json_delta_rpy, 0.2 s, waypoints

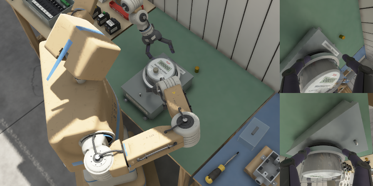R 322 113 124, 3 51 -86, -99 16 6, 85, tips 0 -51 146, 0 50 147. L 380 289 145, 38 -34 -86, 89 -13 44, 84, tips 0 51 146, 0 -50 147. Base. Camera 128 -659 1439, 6 51 -86, 97 -23 -6

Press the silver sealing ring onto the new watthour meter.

{"right": {"position": {"x": -3.3, "y": 6.9, "z": 1.4}, "rotation": {"roll": 0.8, "pitch": 0.0, "yaw": 1.6}, "grip": 0.55, "thumb": {"thumb_x": 0.0, "thumb_y": 8.9, "thumb_z": 0.2}, "index": {"index_x": 0.0, "index_y": 0.0, "index_z": -0.4}}, "left": {"position": {"x": 1.5, "y": -4.2, "z": 1.0}, "rotation": {"roll": -1.3, "pitch": -0.5, "yaw": 1.0}, "grip": 0.56, "thumb": {"thumb_x": 0.0, "thumb_y": 0.5, "thumb_z": 0.3}, "index": {"index_x": 0.0, "index_y": 12.7, "index_z": 0.7}}, "base": {"forward": 0.5, "left": 0.0, "turn_left": -0.1}}
